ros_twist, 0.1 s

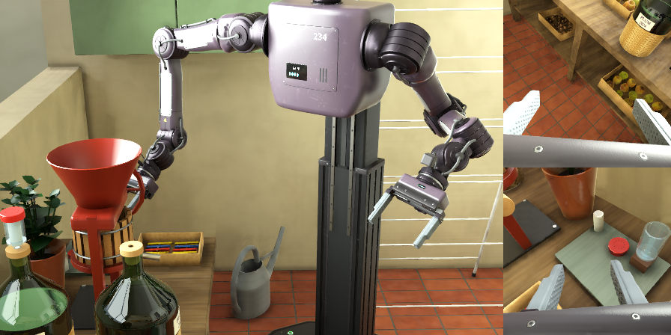R 347 -506 136, 82 -5 -57, -6 -100 -1, 54. L 315 338 296, 75 -23 -62, -17 -97 15, 110. Base. Camera 1550 873 940, -75 -56 -35, -59 80 -1

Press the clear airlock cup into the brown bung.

right_twist: {linear: {x: 0.080, y: -0.217, z: 0.005}, angular: {x: 0.00, y: -0.05, z: -0.37}}
right_gripper: {position: 0.054}
left_twist: {linear: {x: 0.000, y: 0.000, z: 0.000}, angular: {x: 0.00, y: 0.00, z: 0.00}}
left_gripper: {position: 0.110}
cmd_vel: {linear: {x: 0.000, y: 0.000}, angular: {z: 0.00}}
